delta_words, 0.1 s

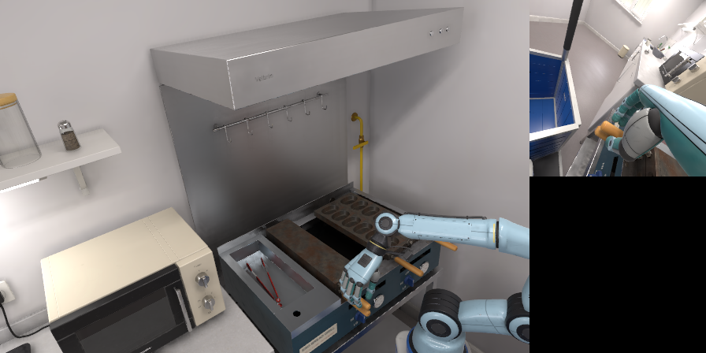R 215 928 865, -5 100 -2, -83 -6 -56, 31, tips 18 31 148, 24 79 150, 5 80 149, -15 82 146, -32 85 130. Camera 1862, -5 45 89, 99 12 0

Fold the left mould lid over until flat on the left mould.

R right 18 up 40 away 11 tipaway 1 tipright 3 open 19t500490500i501506499m499509499r501505498l500508500
